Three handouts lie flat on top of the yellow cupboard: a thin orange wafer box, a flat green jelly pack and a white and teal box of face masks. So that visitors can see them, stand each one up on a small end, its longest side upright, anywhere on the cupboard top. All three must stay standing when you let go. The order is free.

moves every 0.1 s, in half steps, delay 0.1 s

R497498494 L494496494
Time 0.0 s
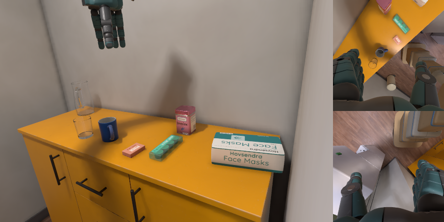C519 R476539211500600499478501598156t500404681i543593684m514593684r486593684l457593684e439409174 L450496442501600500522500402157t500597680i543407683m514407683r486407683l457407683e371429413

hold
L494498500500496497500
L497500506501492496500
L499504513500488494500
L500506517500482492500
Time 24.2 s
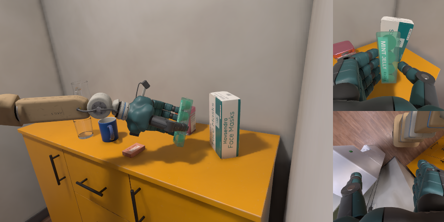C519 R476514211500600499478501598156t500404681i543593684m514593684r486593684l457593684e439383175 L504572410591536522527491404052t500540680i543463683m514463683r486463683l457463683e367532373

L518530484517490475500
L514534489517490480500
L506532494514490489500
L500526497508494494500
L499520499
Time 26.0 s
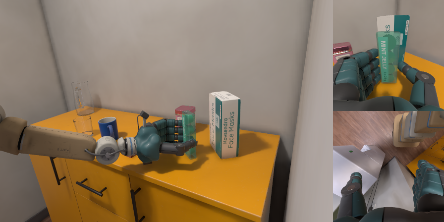C519 R476515211500600499478500598156t500404681i543593684m514593684r486593684l457593684e439383175 L509584407593511536536501407052t500540680i543463683m514463683r486463683l457463683e380537359

L497498500t500499500i500501500m500501500r500501500l500501500
R496496499 Lt500501500i500499500m500499500r500499500l500499500
Lt500501500i500498500m500498500r500498500l500498500
Lt500502500i500497500m500497500r500497500l500497500
Lt500502500i500497500m500497500r500497500l500497500
Lt500506500i500494500m500494500r500494500l500494500
L494494500t500511500i500490500m500490500r500490500l500490500
L482490493
L463486486t500502500i500499500m500499500r500499500l500499500
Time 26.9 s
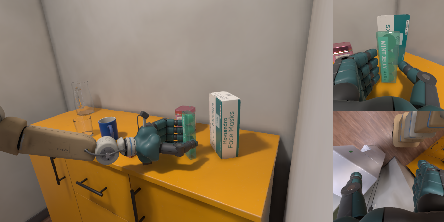C519 R476515211500600499478501598156t500404681i543593684m514593684r486593684l457593684e439383175 L508584407593511536536501407063t500545680i543457683m514457683r486457683l457457683e379537359

L445480485497502500500t500504500i500498500m500498500r500498500l500498500
L434472487494504503500
L442466502487508510500
L453464516482510518500i500498500m500498500r500498500l500498500
L462468524482510524500
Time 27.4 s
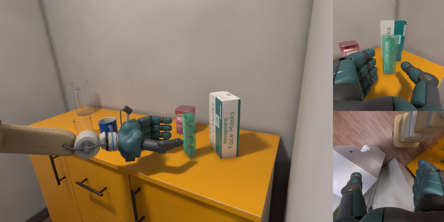C519 R475514211500600499478500598156t500404681i543593684m514593684r486593684l457593684e439383175 L494579404593517532533497406074t500551680i543452683m514452683r486452683l457452683e362536358

L466472523483512528500
L469472520487512530500
L468478521490510533500
L468484521490506533500
L469486520492502534500
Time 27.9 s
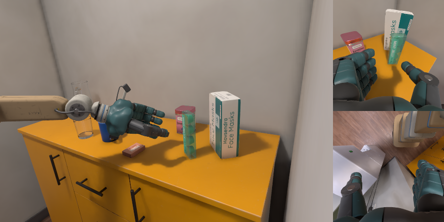C519 R476514211499600499478501598156t500404681i543593684m514593684r486593684l457593684e439383175 L485573411587546519526490404075t500552680i543451683m514451683r486451683l457451683e350525378

L470490518492500534500
L473494518493498533500
L473498518490494533500
L475500517489490531500
L476500518490488530500
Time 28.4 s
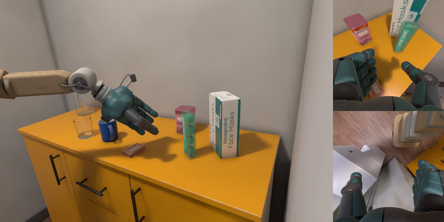C519 R476514211500600499478501598156t500404681i543593684m514593684r486593684l457593684e439383175 L477572416567572514531490405075t500552680i543451683m514451683r486451683l457451683e352515394

L475504517490484530500
L479506516489482528500
L480508514487482527500
L480508514486482525500
L480510514486480525500
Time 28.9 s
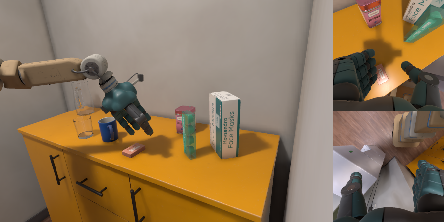C519 R476514211500600499478501598156t500404681i543593684m514593684r486593684l457593684e439383175 L470575421543589513547490412075t500552680i543451683m514451683r486451683l457451683e360512400

L482510513486478525500
L482510510487478524500
L484510510487478524500
L486512509487478524500
L487510510486480523500
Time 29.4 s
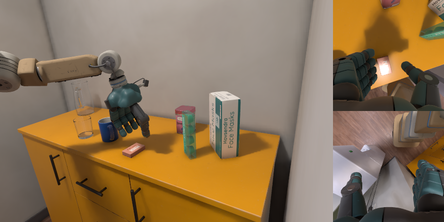C519 R476514211500600499478501598156t500404681i543593684m514593684r486593684l457593684e439383175 L465579425519598506566492426075t500552680i543451683m514451683r486451683l457451683e372512402

L487510510487480521500
L490508507489482517500
L493504501493486513500
L494500500496492507500
hold
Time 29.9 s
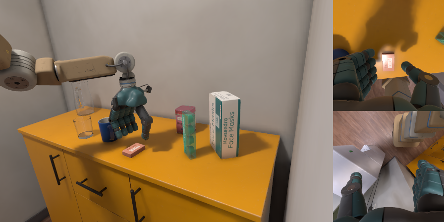C519 R476514211500600499478501598156t500404681i543593684m514593684r486593684l457593684e439383175 L462582427501600496579497439075t500552680i543451683m514451683r486451683l457451683e384512402

hold
L499494499
hold
hold
hold
L500494497
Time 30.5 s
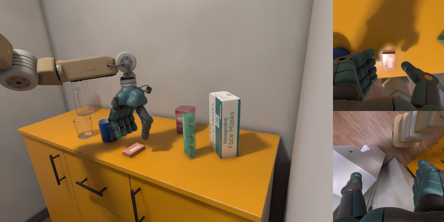C519 R476514211500600499478501598156t500404681i543593684m514593684r486593684l457593684e439383175 L462582427500600495580497440075t500552680i543451683m514451683r486451683l457451683e384512402

hold
hold
hold
L500522497
L501544499
L501550496
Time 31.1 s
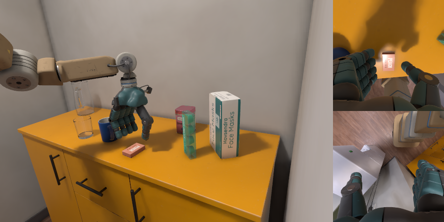C519 R476514211500600499478501598156t500404681i543593684m514593684r486593684l457593684e439383175 L462584427500600495580497440075t500552680i543451683m514451683r486451683l457451683e385513401

L500540497t500497500i500503500m500503500r500503500l500503500
L499528496t500492500i500508500m500508500r500508500l500508500
L497516497t500488500i500512500m500512500r500512500l500512500
L497506497t500488500i500512500m500512500r500512500l500512500
Lt500488500i500512500m500512500r500512500l500512500
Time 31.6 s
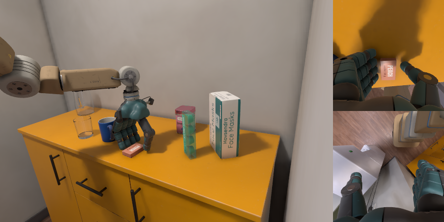C519 R476514211500600499478501598156t500404681i543593684m514593684r486593684l457593684e439383175 L462595427500600495580497440065t500547680i543457683m514457683r486457683l457457683e388516397

Lt500499500i500500501m500500501r500500501l500500501
Lt500496499i500501500m500501500r500501500l500501500
Lt500494499i500501500m500501500r500501500l500501500
Lt500491498i500504499m500504499r500504499l500504499
hold
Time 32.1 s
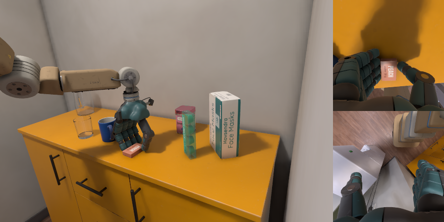C519 R476514211500600499478501598156t500404681i543593684m514593684r486593684l457593684e439383175 L462596427500600495580497440049t500539680i543464684m514464684r486464684l457464684e388517397

Li500504499m500504499r500504499l500504499
hold
hold
L497484497507510493500
L497472497511518486500
L496466496514520480500
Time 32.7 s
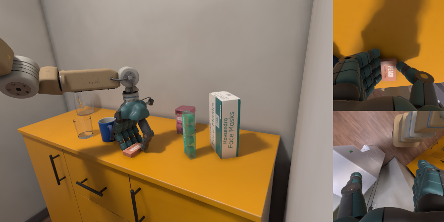C519 R476514211500600499478501598156t500404681i543593684m514593684r486593684l457593684e439383175 L463595427502600497578497438045t500537679i543466683m514466683r486466683l457466683e386517397

L497464497516522479500
L500464497516524479500
L503464497516526476500
L504468499516524476500
L506470500514524477500
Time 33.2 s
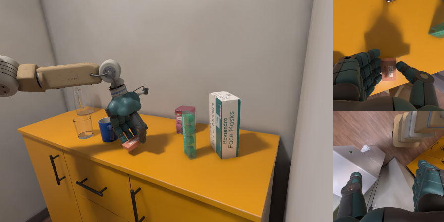C519 R476514211500600499478501598156t500404681i543593684m514593684r486593684l457593684e439383175 L463585427523597510561493421045t500537679i543466683m514466683r486466683l457466683e369514399

L508470500516524476500
L511472500514522475500
L511474500514520475500
L513476501516520473500
L517478503515518470500
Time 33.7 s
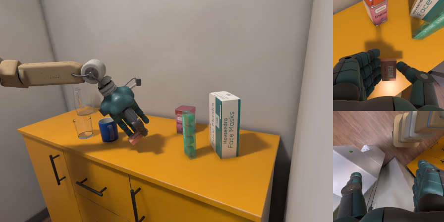C519 R476514211500600499478501598156t500404681i543593684m514593684r486593684l457593684e439383175 L467578428547587515541494409045t500537679i543466683m514466683r486466683l457466683e356509401

L518482504514516469500
L520486503513512467500
L520490503511508466500
L520494503511504463500
L523496503511500463500
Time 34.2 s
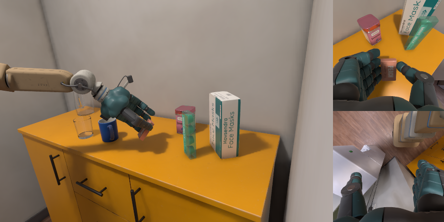C519 R476514211500600499478501598156t500404681i543593684m514593684r486593684l457593684e439383175 L473574429572567518527497404045t500537679i543466683m514466683r486466683l457466683e348510397

L521502501510494465500
L523504503510490465500
L523508503510486465500
L523510500510486467500
L521514499511482469500
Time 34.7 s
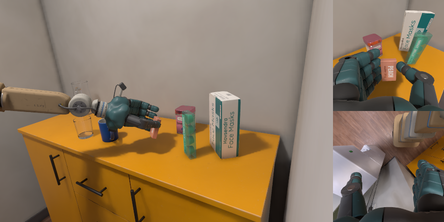C519 R476514211500600499478501598156t500404681i543593684m514593684r486593684l457593684e439383175 L479574431589537528531498405045t500537679i543466683m514466683r486466683l457466683e349521385

L521520501511480472500
L516526504513476476500
L516526501513478479500
L510526499513480484500
L506522497510484490500
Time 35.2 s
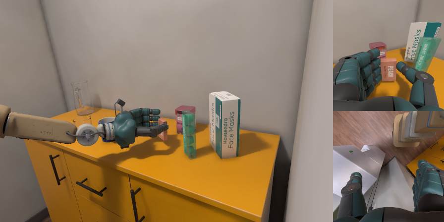C519 R476514211500600499478501598156t500404681i543593684m514593684r486593684l457593684e439383175 L484580432588510547547499412045t500537679i543466683m514466683r486466683l457466683e362532370

L501520499506490497500
L499516499
L497514500
L499510501
L500504500
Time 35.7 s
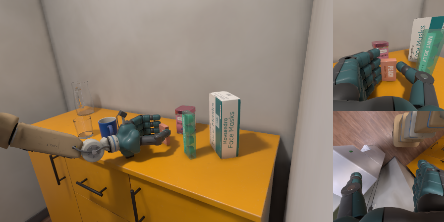C519 R476514211500600499478501598156t500404681i543593684m514593684r486593684l457593684e439383175 L485586432584504554554502416045t500537679i543466683m514466683r486466683l457466683e370535366

L499502499
hold
hold
hold
L497498500
L497500500
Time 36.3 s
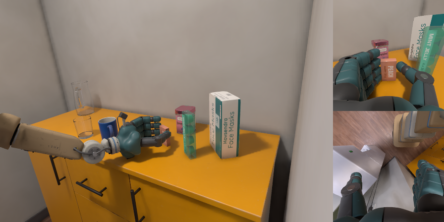C519 R476514211500600499478501598156t500404681i543593684m514593684r486593684l457593684e439383175 L485587432584504554554502416045t500537679i543466683m514466683r486466683l457466683e371535366

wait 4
L499500499
hold
hold
Lt500496500i500502500m500502500r500502500l500502500
L497498500t500499500i500501500m500501500r500501500l500501500
Lt500501500i500499500m500499500r500499500l500499500
Lt500501500i500499500m500499500r500499500l500499500
Lt500502500i500498500m500498500r500498500l500498500
Lt500502500i500497500m500497500r500497500l500497500
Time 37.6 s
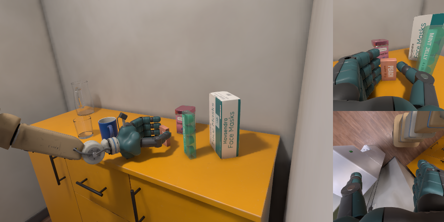C519 R476514211500600499478501598156t500404681i543593684m514593684r486593684l457593684e439383175 L485588432584504554554502416048t500538680i543465683m514465683r486465683l457465683e371535366

L500496500t500506500i500494500m500493500r500494500l500494500
L497494497t500503500i500497500m500497500r500497500l500497500
L486492492t500508500i500493500m500493500r500493500l500493500
L472490483t500512500i500489500m500489500r500489500l500489500
L458486472t500512501i500489500m500489500r500489500l500489500
L446482463i500492500m500492500r500492500l500492500
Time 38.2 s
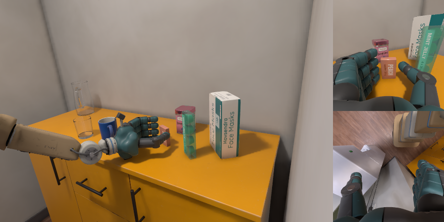C519 R476514211500600499478501598156t500404681i543593684m514593684r486593684l457593684e439383175 L482587430584504554554502416062t500545680i543457683m514457683r486457683l457457683e368535365

L438478458i500496500m500496500r500496500l500496500
L436476459
L442476465t500502500
L453478470
L475488483
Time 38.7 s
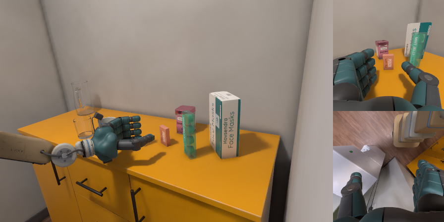C519 R475514211500600499478501598156t500404681i543593684m514593684r486593684l457593684e439383175 L466582420584505554554502416078t500553681i543449683m514449683r486449683l457449683e349533356

L492496494
hold
hold
L499496501
hold
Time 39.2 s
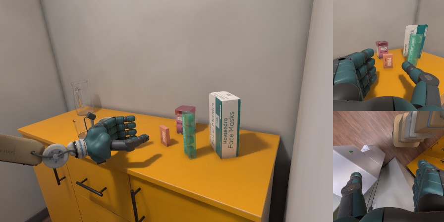C519 R476514211499600499478501598156t500404681i543593684m514593684r486593684l457593684e439383176 L463580417584504554554502416079t500554681i543449683m514449683r486449683l457449683e345532354

hold
hold
hold
hold
hold
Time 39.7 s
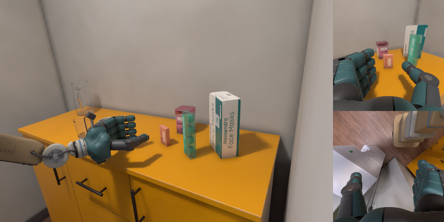C519 R476514211500600499478500598156t500404681i543593684m514593684r486593684l457593684e439383175 L463580417584504554554502416079t500554681i543449683m514449683r486449683l457449683e345532354

hold
hold
hold
hold
hold
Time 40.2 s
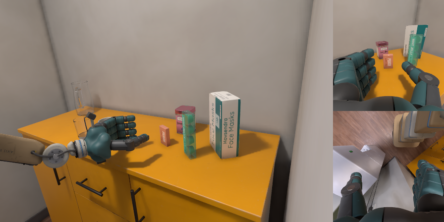C519 R476514211500600499478501598156t500404681i543593684m514593684r486593684l457593684e439383175 L463580417584504554554502416079t500554681i543449683m514449683r486449683l457449683e345532354

done
